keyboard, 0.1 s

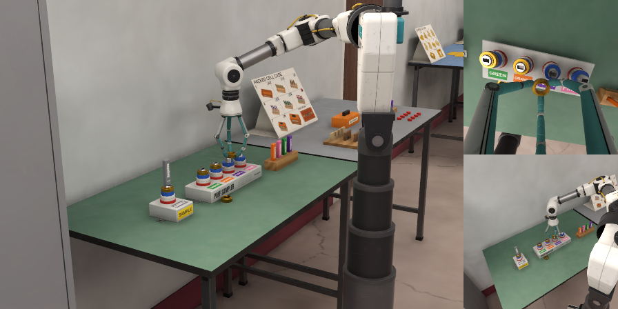R -12 668 2227, 0 100 0, 78 0 63, 33, tips 0 -23 198, 21 12 199, -18 11 199. Base. Camera 795, 0 29 96, 100 2 0

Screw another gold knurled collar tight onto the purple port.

> a4 f3 w9 q3 x15
